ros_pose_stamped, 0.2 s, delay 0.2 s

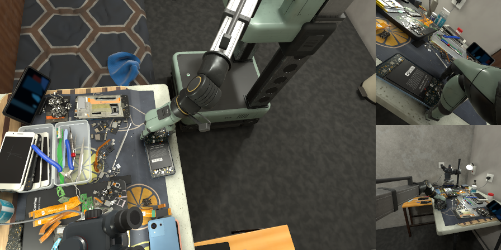R 483 532 5, 4 0 -100, 100 7 4, 52, tips 15 2 125, 15 95 127, 6 44 69, -10 41 61. Camera 540 828 725, -20 -40 -90, -97 17 14
pose: {position: {x: 0.4826, y: 0.5323, z: 0.0048}, orientation: {x: 0.680, y: 0.733, z: 0.014, w: 0.014}}
gripper: {position: 0.0524}
thumb: {thumb_x: 0.0151, thumb_y: 0.0018, thumb_z: 0.1253}
index: {index_x: 0.0148, index_y: 0.0947, index_z: 0.1266}
middle: {middle_x: 0.0063, middle_y: 0.0436, middle_z: 0.0691}
ring: {ring_x: -0.0102, ring_y: 0.0408, ring_z: 0.0607}

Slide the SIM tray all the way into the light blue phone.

pose: {position: {x: 0.4841, y: 0.5323, z: 0.0049}, orientation: {x: 0.680, y: 0.733, z: 0.013, w: 0.014}}
gripper: {position: 0.0465}
thumb: {thumb_x: 0.0143, thumb_y: 0.0060, thumb_z: 0.1253}
index: {index_x: 0.0149, index_y: 0.0905, index_z: 0.1272}
middle: {middle_x: 0.0063, middle_y: 0.0436, middle_z: 0.0671}
ring: {ring_x: -0.0101, ring_y: 0.0415, ring_z: 0.0595}
